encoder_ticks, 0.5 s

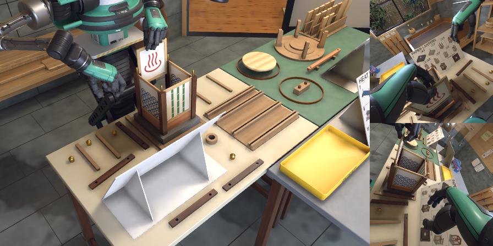R joints 79 79 -66 107 114 -72 -39, 433 -278 323, -1 0 -100, 41 91 -1, 38, tips 15 21 124, 24 73 125, 6 73 125, -10 40 66, -21 39 59. L joints 84 38 -71 144 57 -89 93, 308 -29 343, -3 -29 -96, -97 22 -4, 0, tips 18 -43 122, 22 -60 124, 5 -56 121, -10 -41 66, -22 -39 60. Torso joints 325. Base. Camera 1241 -667 980, -55 49 -67, 66 75 1
2950,2949,1291,3271,3340,1231,1603,38,15,21,124,24,73,125,6,73,125,-10,40,66,-21,39,59,3009,2481,1243,3683,2701,1037,3111,0,18,-43,122,22,-60,124,5,-56,121,-10,-41,66,-22,-39,60,325,0,0,2048

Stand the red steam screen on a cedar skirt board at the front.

2950,2949,1291,3271,3340,1231,1603,38,15,20,124,24,73,125,5,74,125,-10,40,66,-21,39,59,2932,2507,1185,3676,2634,1091,3103,0,18,-55,117,22,-53,121,5,-50,117,-10,-41,66,-21,-39,60,325,0,0,2048
